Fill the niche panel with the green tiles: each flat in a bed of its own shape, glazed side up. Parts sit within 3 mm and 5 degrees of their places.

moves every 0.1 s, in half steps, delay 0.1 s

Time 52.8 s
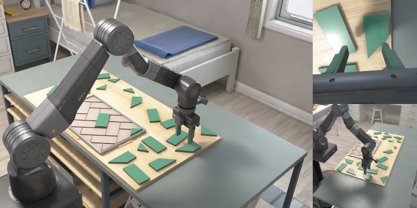C531 R539727560499600500562500421062e472609534

R520504491502502499500
hold
hold
R497500499499500498500
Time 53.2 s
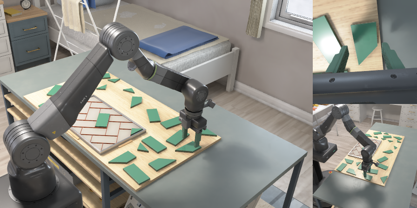C531 R541728558500600501561501421062e473611533

hold
hold
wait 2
R502514499500496500500
R503530498500494500500
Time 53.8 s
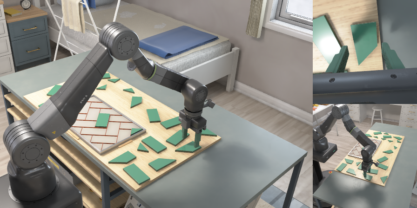C531 R541728558500600500561500421062e474612534

R502532499500494500500
R500522500
R498512501
R499506498
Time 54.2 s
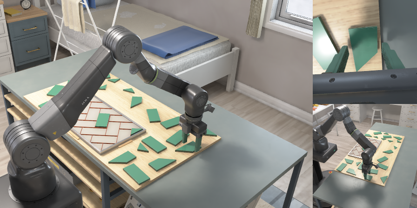C531 R542734558500600500564500423062e476614535

hold
hold
R498498501500500500483
hold
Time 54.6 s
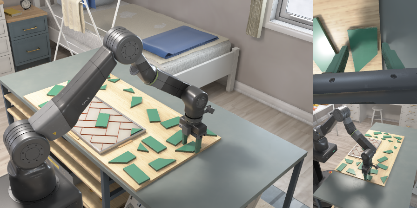C531 R542735558500600500564500423062e476615535

hold
hold
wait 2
R497482499
R497464499
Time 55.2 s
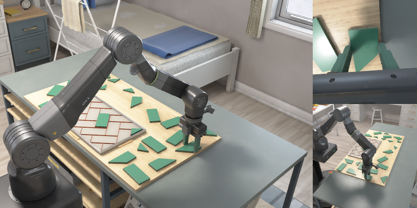C531 R542735558500600500564500423049e476614535

R492454502500494500500
R483458507500484500500
R471468514500470500500
R458480519500458500500
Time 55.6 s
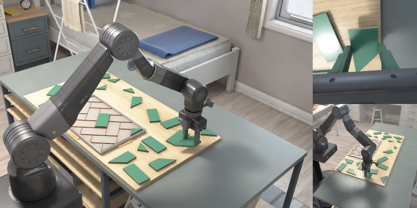C531 R540726559500600500570500429049e471609534

R445490529500444500500
R434496533500432500500
R428498536500426500500
R427498537500426500500
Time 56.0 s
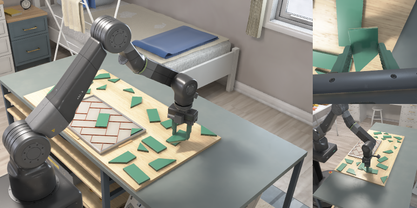C531 R528725566500600500594500465049e464604537

R428498536500426500500
R428498536500424500500
R427498534500424500500
R428498536500424500500
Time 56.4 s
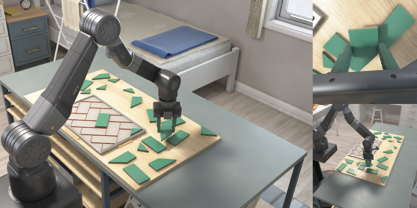C531 R515725573500600500599500513049e457601539

R428498536500426500500
R428498536501426502500
R427498534501424502500
R430498535500424500500
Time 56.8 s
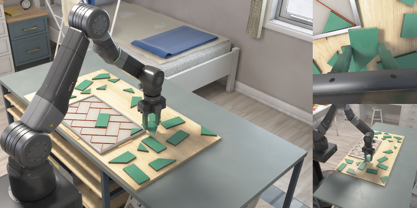C531 R498725581500600500572500569049e446598544

R430498535500426500500
R432500534500430500500
R440506527500438500500
R453508522501450502500
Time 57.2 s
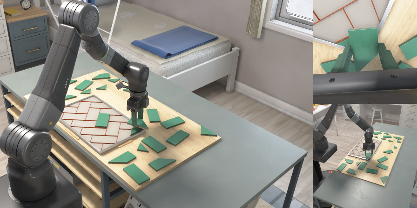C531 R483725589500600500527500596049e438597547

R468508516501466502500
R480508509500480500500
R489504501500490500500
hold
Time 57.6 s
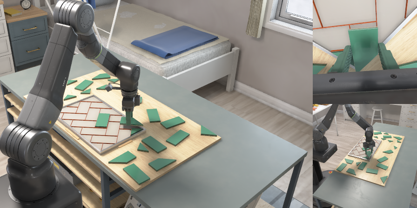C531 R477727592500600500505500600049e436597549

hold
hold
R500512500
R500524500
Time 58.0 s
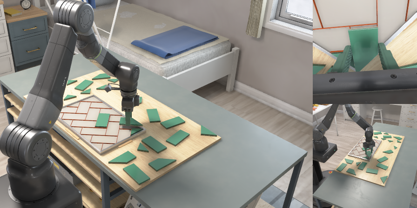C531 R477727592500600500504500600049e436598550

R499522498
R501512497
R501506497
R499502498500500500510
